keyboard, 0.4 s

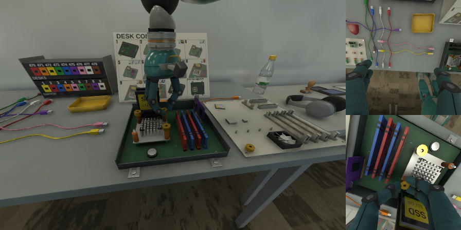R -23 162 289, 0 100 1, -83 1 -56, 8, tips 0 -13 145, 12 13 146, -12 13 146. L -425 -78 258, -1 100 0, 99 1 14, 126, tips 0 75 145, 12 -74 147, -12 -74 147. Base. Head -8 33. Camera 235, 0 54 84, 100 0 0

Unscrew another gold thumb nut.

R> a1 w1 q46 x8 thumb 0 -4 2 index 0 3 1 middle 0 2 1
